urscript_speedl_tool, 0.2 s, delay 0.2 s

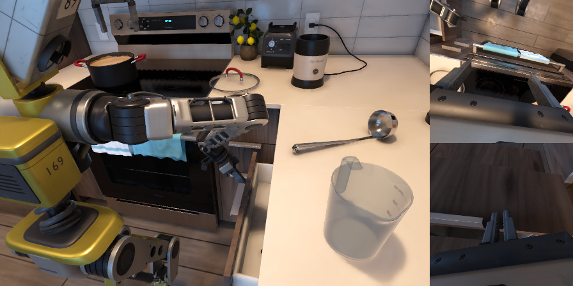R 53 699 730, 56 81 -15, -3 20 98, 10. L -321 147 891, 0 100 0, -97 0 26, 110. Camera 1382, -4 57 82, 100 8 0

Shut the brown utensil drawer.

speedl(in_tool([-0.112, -0.042, 0.112, 0.07, -0.22, 0.02]), a=5) # right
rq_move(233) # right
speedl(in_tool([0.000, 0.000, 0.000, 0.00, 0.00, 0.00]), a=5) # left
rq_move(0) # left
